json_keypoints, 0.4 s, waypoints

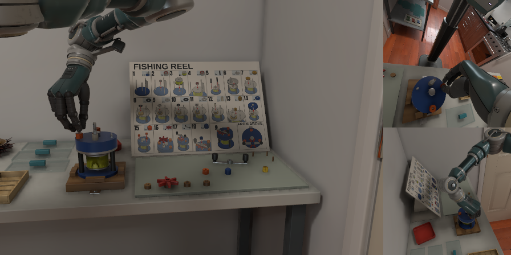R 487 -179 146, -3 -11 -99, -88 48 -2, 4, tips 14 37 124, 21 57 126, 4 57 126, -10 40 67, -21 39 60. Base. Camera -369 -321 361, 96 -14 -26, -14 -99 1
{"arm": {"points": [491.2, -166.0, 265.6, 497.8, -185.2, 146.7, 476.3, -173.5, 146.1], "thumb": [14.4, 37.2, 124.5], "index": [20.7, 56.7, 125.6], "middle": [3.6, 56.7, 125.7], "ring": [-9.9, 39.9, 66.5], "little": [-21.4, 39.0, 60.0]}, "base": [0.0, 0.0, 0.000]}

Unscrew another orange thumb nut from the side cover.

{"arm": {"points": [489.5, -165.4, 265.7, 486.5, -189.8, 147.7, 484.9, -165.7, 145.2], "thumb": [14.6, 37.7, 124.7], "index": [20.6, 56.9, 125.7], "middle": [3.6, 56.9, 125.7], "ring": [-10.0, 39.7, 66.5], "little": [-21.3, 39.0, 60.2]}}
